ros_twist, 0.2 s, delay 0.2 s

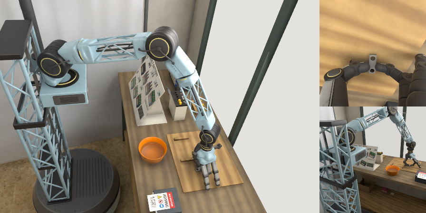R 717 -378 20, 1 -4 -100, 22 -97 5, 12, tips 0 -19 158, 30 117 164, 0 16 160, -30 116 164. Base. Camera 257 -1061 1168, 20 70 -68, 98 -21 8

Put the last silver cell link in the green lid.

twist: {linear: {x: -0.001, y: 0.006, z: 0.035}, angular: {x: 0.00, y: 0.00, z: 0.00}}
gripper: {position: 0.000}
thumb: {thumb_x: 0.000, thumb_y: 0.000, thumb_z: 0.000}
index: {index_x: 0.000, index_y: -0.013, index_z: 0.005}
middle: {middle_x: 0.000, middle_y: 0.000, middle_z: 0.000}
ring: {ring_x: 0.000, ring_y: -0.024, ring_z: 0.018}
cmd_vel: {linear: {x: 0.000, y: 0.000}, angular: {z: 0.00}}
